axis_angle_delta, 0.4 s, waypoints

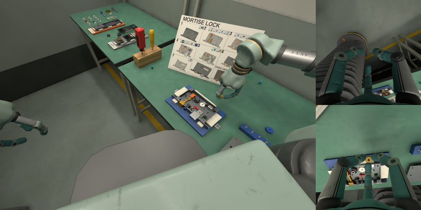R 363 -433 79, 0 -1 -100, -96 29 -1, 16, tips 0 -15 147, 15 8 147, -14 7 147. L 353 329 171, 0 0 -100, 94 33 0, 41, tips 0 21 147, 18 -11 147, -37 -22 146. Base. Camera 93 -22 538, 54 -17 -82, -29 -96 0

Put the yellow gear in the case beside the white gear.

right position: -1.6 8.4 -1.6; rotation: 0.35 -0.12 0.93 1.4; gripper: 1.2; thumb: 0.0 0.2 -0.1; index: -0.2 -0.1 -0.1; middle: 0.2 -0.1 -0.1
left position: 0.0 0.0 0.0; gripper: 4.1; thumb: 0.0 0.0 0.0; index: 0.1 0.0 0.0; middle: 0.0 0.0 0.0
base: 0.0 0.0 0.0
